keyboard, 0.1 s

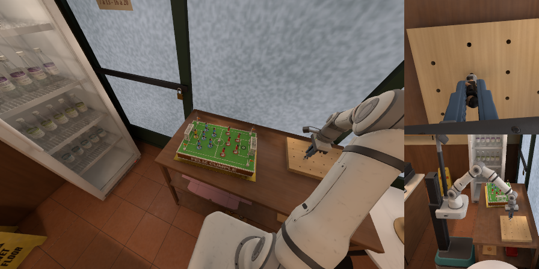R 576 596 426, 0 100 0, 34 0 94, 12. Base. Camera 679, 0 72 69, 100 0 0

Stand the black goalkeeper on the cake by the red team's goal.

> a9 r21 w2 e2 x3
